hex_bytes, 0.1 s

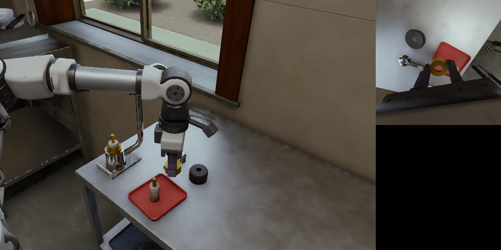R -11 494 529, 0 100 0, -8 0 -100, 40. Base. Camera 584, 3 57 82, 100 -5 0

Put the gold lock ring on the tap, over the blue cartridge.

70277378D7F57EC6D1B90800800800
